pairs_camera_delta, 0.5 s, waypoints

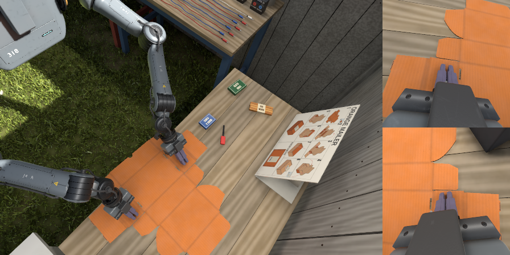R -225 337 935, 36 66 66, -54 72 -43, 7. L -33 145 1053, 42 79 45, -70 60 -38, 7. Base. Camera 1025, 10 -45 -89

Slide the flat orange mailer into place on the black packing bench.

R: position x=-27 y=-19 z=+14 rotation rx=+0.5 ry=-0.7 rz=+0.3 grip=+2 | L: position x=-33 y=-26 z=+16 rotation rx=+0.6 ry=-0.3 rz=+0.4 grip=+2 | base forward=+0 left=+0 turn_left=+0.0
